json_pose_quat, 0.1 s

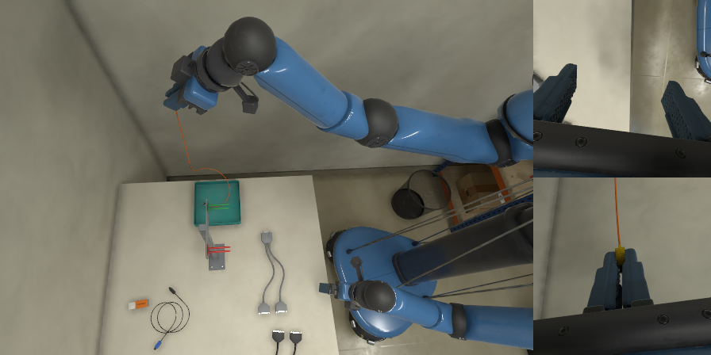R 804 -411 628, 59 -31 -75, 36 93 -10, 9. L 458 0 78, 18 -18 -97, -90 36 -23, 94. Camera 760 -9 1117, -16 -38 -91, -96 26 6
{"right": {"position": [0.804, -0.411, 0.628], "rotation": [0.336, 0.153, 0.923, -0.111], "gripper": 0.009}, "left": {"position": [0.458, 0.000, 0.078], "rotation": [0.023, -0.550, 0.825, -0.127], "gripper": 0.094}}

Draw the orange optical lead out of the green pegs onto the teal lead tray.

{"right": {"position": [0.804, -0.411, 0.627], "gripper": 0.000}, "left": {"position": [0.458, 0.000, 0.077]}}
